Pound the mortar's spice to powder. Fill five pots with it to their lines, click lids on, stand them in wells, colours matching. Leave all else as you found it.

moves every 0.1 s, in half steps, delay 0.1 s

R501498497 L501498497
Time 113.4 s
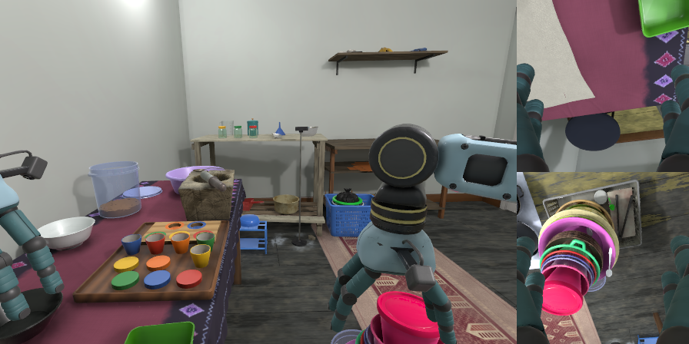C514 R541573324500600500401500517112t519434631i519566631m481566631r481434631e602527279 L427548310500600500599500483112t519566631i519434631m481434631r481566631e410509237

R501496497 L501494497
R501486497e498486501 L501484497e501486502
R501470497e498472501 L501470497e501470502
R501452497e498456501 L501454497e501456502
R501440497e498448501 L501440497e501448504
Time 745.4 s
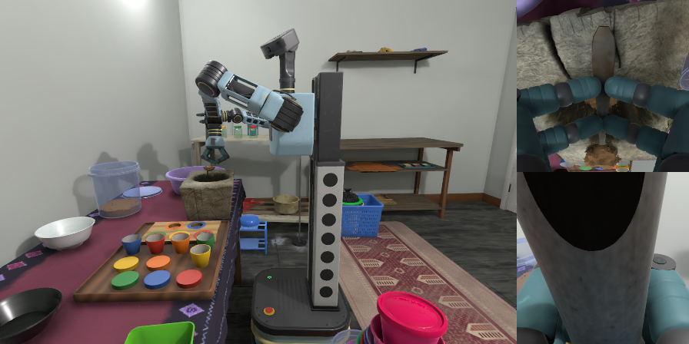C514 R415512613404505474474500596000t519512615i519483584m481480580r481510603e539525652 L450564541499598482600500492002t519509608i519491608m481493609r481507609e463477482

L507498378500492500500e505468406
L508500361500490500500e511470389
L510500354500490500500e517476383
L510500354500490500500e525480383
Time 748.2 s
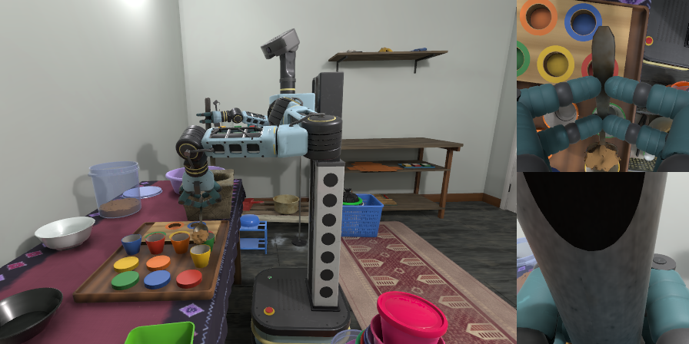C514 R415512613404505474474500596000t519512615i519483584m481480580r481510603e539525652 L456569434493584554599500513002t519509608i519491608m481493609r481507609e537520403

L508470453548500506500
L509472451549500507500
L509472451551500507500
L509470451549500507500
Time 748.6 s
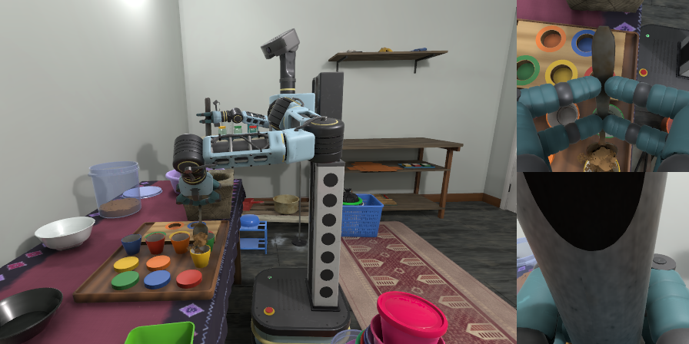C514 R415512613404505474474500596000t519512615i519483584m481480580r481510603e539525652 L457564427490565576599500513002t519509608i519491608m481493609r481507609e537522403

L507460458540500506500
L502446466528500503500
L484424469518500503500e468494493
L462406468
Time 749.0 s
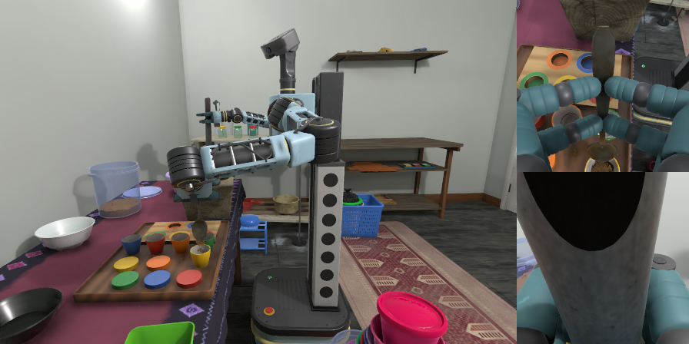C514 R415512613404505474474500596000t519512615i519483584m481480580r481510603e539525652 L457555421489549586599500513002t519509608i519491608m481493609r481507609e534522402

L441402467
L430414466500500500500
L446440475
hold
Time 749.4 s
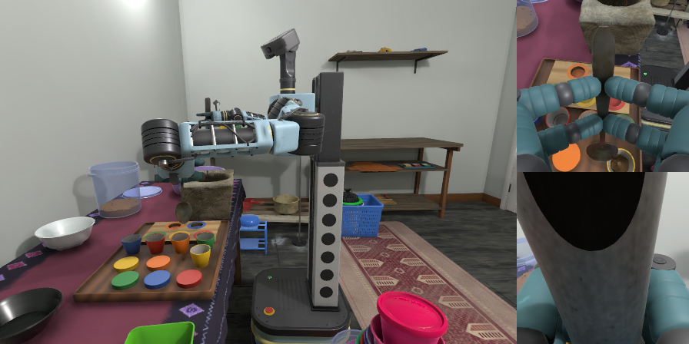C514 R415512613404505474474500596000t519512615i519483584m481480580r481510603e539525652 L447541415489548587599500513002t519509608i519491608m481493609r481507609e522515400

L492488496
hold
hold
hold
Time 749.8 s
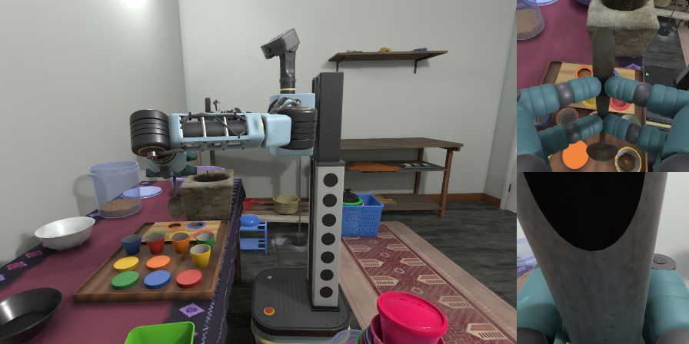C514 R415512613404505474474500596000t519512615i519483584m481480580r481510603e539525652 L445540415488548587599500513002t519509608i519491608m481493609r481507609e521514400

hold
hold
L504500501
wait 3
L502482531500502500500
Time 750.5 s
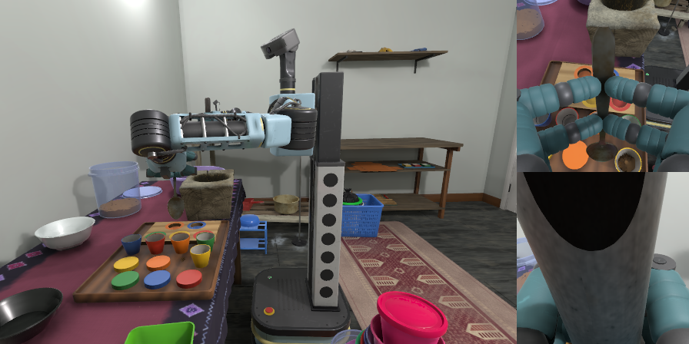C514 R415512613404505474474500596000t519512615i519483584m481480580r481510603e539525652 L445540415488548587599500513002t519509608i519491608m481493609r481507609e521514400

L500466565500504500500
L503462600502508499500
L510468621502512499500
L515480632503516501500
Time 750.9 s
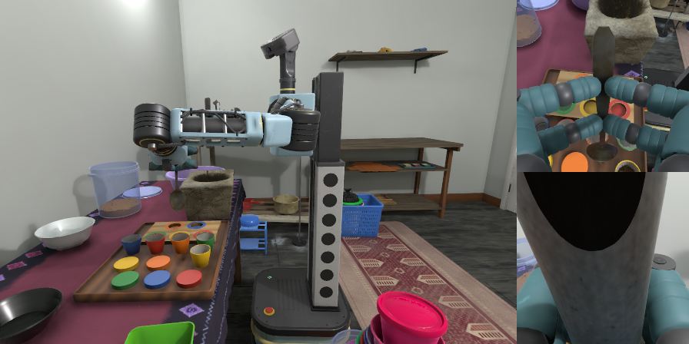C514 R415512613404505474474500596000t519512615i519483584m481480580r481510603e539525652 L445536426491548587599500510002t519509608i519491608m481493609r481507609e524515400

L518488635504518501500e504504501
L519492637504520501500e492504501
L519494637504520501500
L519494639504520501500
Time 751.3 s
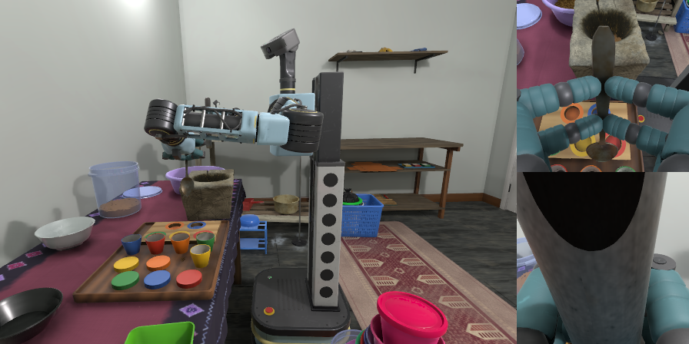C514 R415512613404505474474500596000t519512615i519483584m481480580r481510603e539525652 L447534449500547588600500500002t519509608i519491608m481493609r481507609e523516400

L521496638504520499500
L521496638504520499500
L521496636504520501500
L521496636504520501500
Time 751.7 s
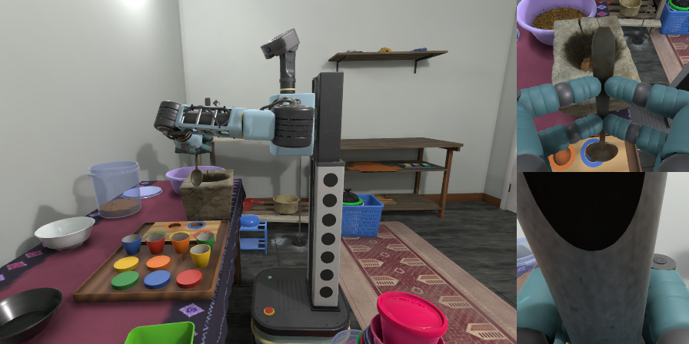C514 R415512613404505474474500596000t519512615i519483584m481480580r481510603e539525652 L450533472511546588599499488002t519509608i519491608m481493609r481507609e516511400

L521496636504520501500
L521496638504520499500
L521496638504520501500e402460529
L519498639504520501500e393472541
